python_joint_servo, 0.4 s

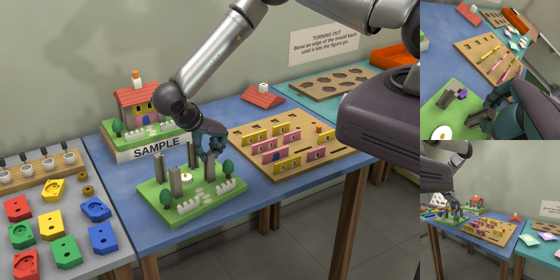R joints -4 82 50 81 100 -89 -9, 484 179 89, 0 0 -100, -5 -100 0, 18, tips 15 29 124, 23 62 126, 6 62 125, -10 42 57, -22 42 52. Torso joints 861. Base. Camera -181 748 671, 64 -56 -52, -67 -74 -4
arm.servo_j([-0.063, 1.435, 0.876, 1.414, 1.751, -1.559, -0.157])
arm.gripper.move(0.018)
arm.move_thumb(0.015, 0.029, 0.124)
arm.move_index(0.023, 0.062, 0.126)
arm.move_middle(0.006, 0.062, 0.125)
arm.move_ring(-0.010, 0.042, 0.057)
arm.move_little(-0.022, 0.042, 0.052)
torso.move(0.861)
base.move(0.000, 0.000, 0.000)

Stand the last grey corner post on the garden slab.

arm.servo_j([-0.063, 1.437, 0.875, 1.414, 1.749, -1.557, -0.156])
arm.gripper.move(0.023)
arm.move_thumb(0.015, 0.026, 0.124)
arm.move_index(0.023, 0.065, 0.126)
arm.move_middle(0.006, 0.066, 0.125)
arm.move_ring(-0.011, 0.042, 0.057)
arm.move_little(-0.021, 0.041, 0.053)
